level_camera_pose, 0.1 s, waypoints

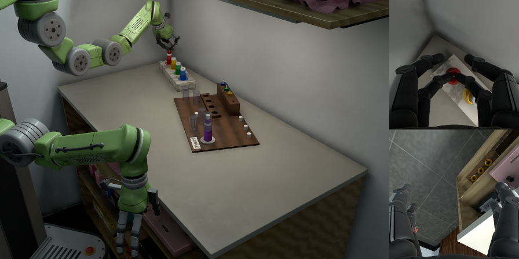R -143 716 724, 0 100 0, 28 0 96, 126, tips 18 -74 147, 18 74 147, -18 74 147, -18 -74 147. L -126 625 1872, 25 80 54, 91 0 -42, 30, tips 18 23 146, 18 -23 147, -18 -10 147, -18 10 146. Base. Camera 1556, 0 51 86, 100 1 0
R464679431500600500528500596126t500500500i500500500m500500500r500500500 L469656718525580554591500458030t500500500i500500500m500500500r500500500 B500500500

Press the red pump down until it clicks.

L468660718526580554590500457031m500499501r500501500
